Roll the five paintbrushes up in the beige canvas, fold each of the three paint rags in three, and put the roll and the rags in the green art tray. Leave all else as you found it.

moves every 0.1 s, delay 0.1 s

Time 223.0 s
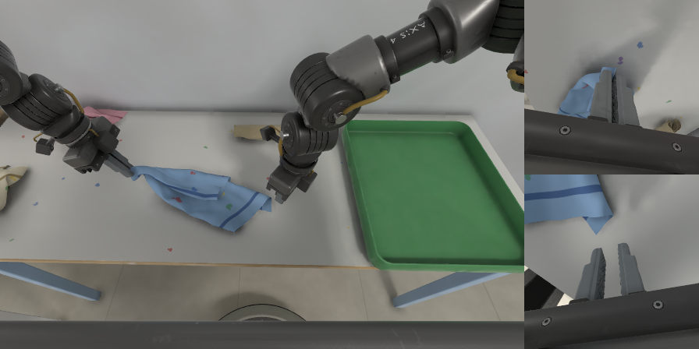C555 R512625320483599501555508583021e578523323 L423617332534594500509497600003e360531289 E500555

R522484504502492510505 L521465499502505500500
R523484504502492510500e551497484 L521465499502505500500
R521484504502492511500e548499482 L522465500502506500500
R513484505502493511500 L522464501503509500500
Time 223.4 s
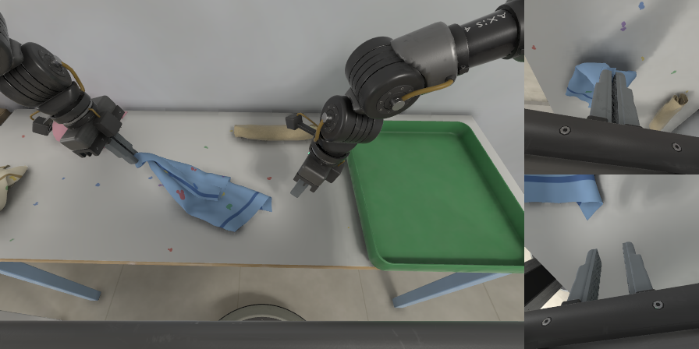C555 R520620322472596502546512588026e593522319 L430605332534594500515495599003e362526290 E500555

R505484505503493512500 L523464501504512501500
R500485506504494513500 L523464501505514502500e519472507
R500485506505494513500 L524464501506514502500e519471505
R501484506505494513500 L525463501506514502500e520471504
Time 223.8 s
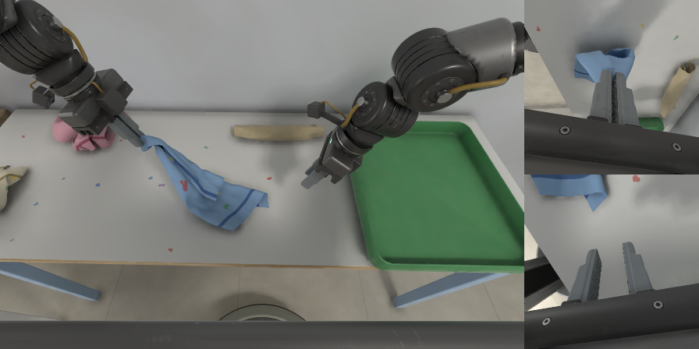C555 R523614324457590502535515592026e609524313 L439592332532595500529490595003e369517293 E500555

R500483505505494513500 L524463501506514502500
R500484506505494513500 L524463501506514502500
R500485505505494512500 L523464501506514502500
R500484506505494512500 L524464501507514502500
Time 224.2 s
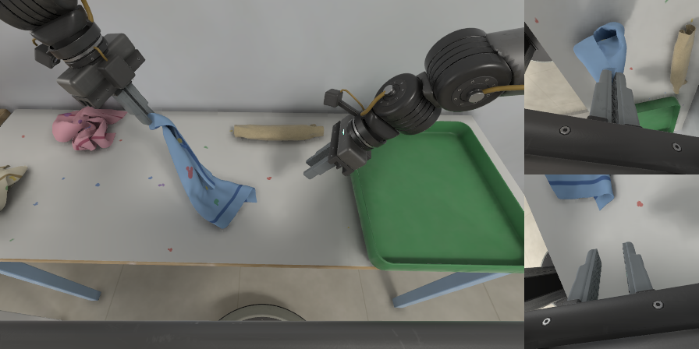C555 R523607326440580504524514596026e622529305 L449575332529596503548483586003e379503295 E500555

R500483505504494513500 L524464502507514502500
R500483505504495513500 L524463501506514502500
R501484505505495513500 L524463501506514502500e526472496
R500483505505494513500 L524463501506514502500
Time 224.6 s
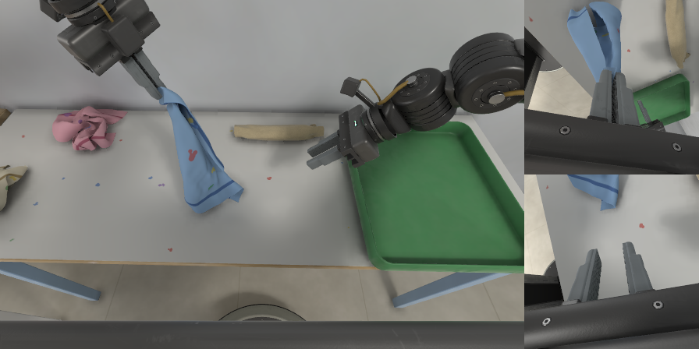C555 R523600328427569503514511598026e629533300 L459561333527596506564477573003e388493294 E500555

R500484505505494513500 L523465501506514503500
R498488504504496512500 L518471502506515503500
R495493503503498510500 L513478502506516503500
R493496502502499509500 L509483502506516504500
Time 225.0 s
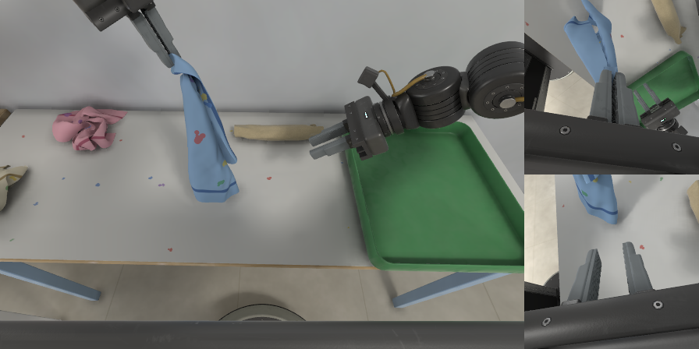C555 R523595330417556502506506600026e633538297 L467548334525596508578475557003e397484292 E500555

R492496502502499508500 L507484502506516504500
R493496502502499508500 L508483502506516504500
R494496502502499509500e500510500 L509483501506516504500
R494495502502499509500 L509482501506516504500
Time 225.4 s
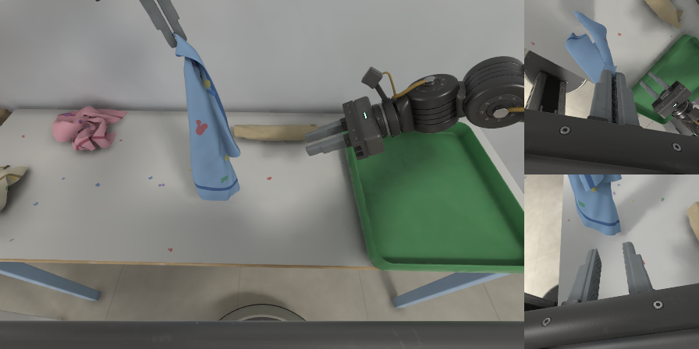C555 R521594331412547502504505600026e634542297 L470543334522597511589475539003e402480290 E500555

R494496502502499509500 L508483502506516504500
R494495502502499509500 L508483502506516504500
R494496502502499509500 L508483502506516504500
R494495502502499509500 L509482502506517504500e517486488
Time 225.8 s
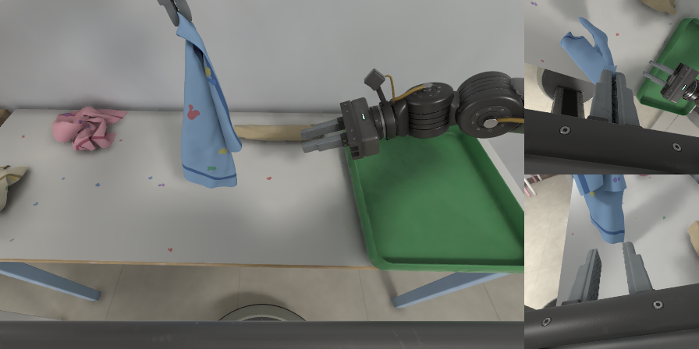C555 R518592332406535501502502600026e634547297 L473535335519597514597479514003e410474286 E500555

R494496501502499508500 L508484502506516504500e516487488
R496497501 L505489501504510503500
R498499501501500502500
hold
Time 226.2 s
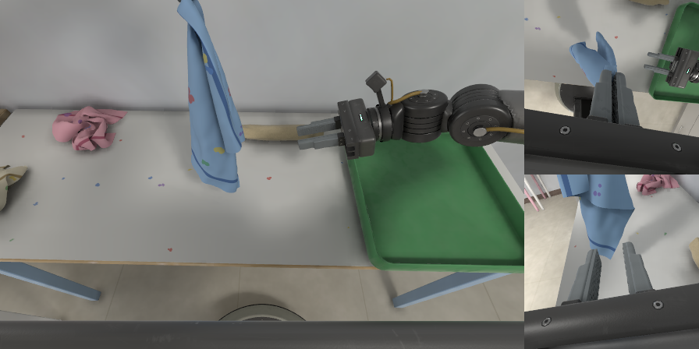C555 R516590333404527501501500600026e634550297 L476530336518597517598483496003e414471283 E500555

R499500500
hold
L501500500
hold
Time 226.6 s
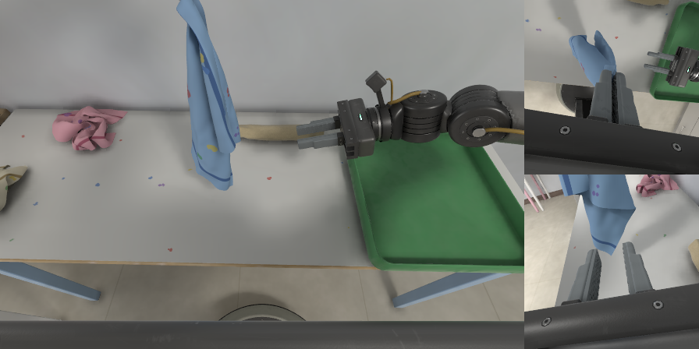C555 R516590333404527501501500600026e634550297 L476530336518597517598483496003e414470283 E500555

hold
hold
hold
hold
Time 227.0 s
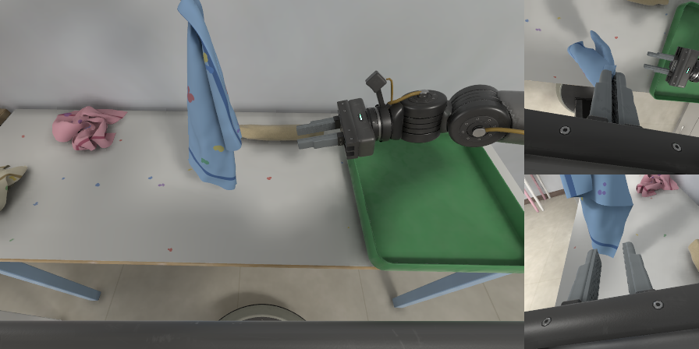C555 R516590333404527501501500600026e634550297 L476530336517597517598483496003e414470283 E500555

hold
hold
hold
hold
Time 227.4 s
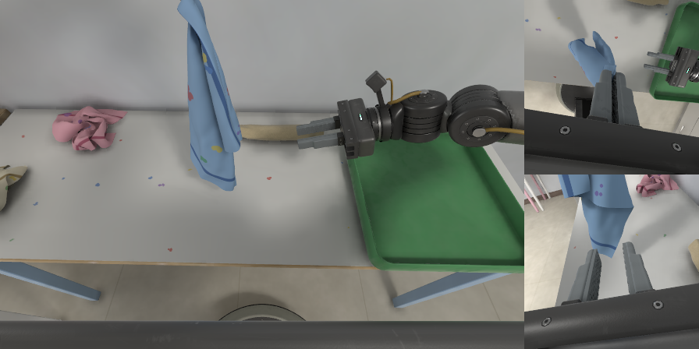C555 R516590333404527501501500600026e634550297 L476530336517597517598483496003e414471283 E500555

hold
hold
L500500500500501500500
hold
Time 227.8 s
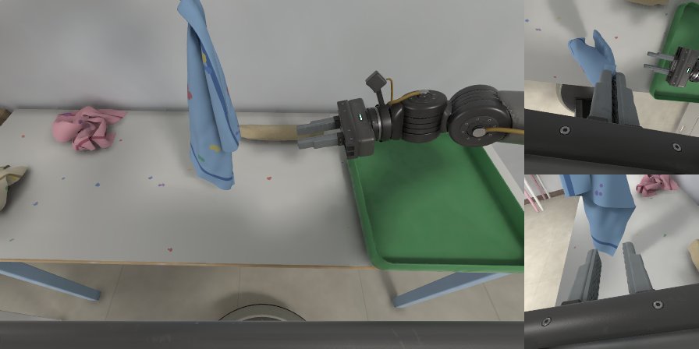C555 R516590333404527501501500600026e634550297 L476530336517597517598483496003e414471283 E500555

hold
hold
hold
hold
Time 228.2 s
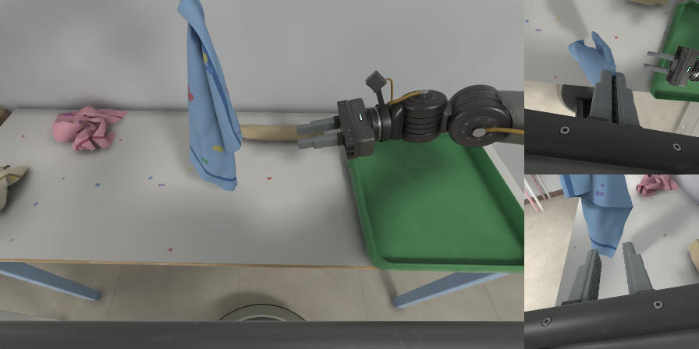C555 R516590333404527501501500600026e634550297 L476530336518597517598483495003e414471283 E500555

hold
hold
hold
hold
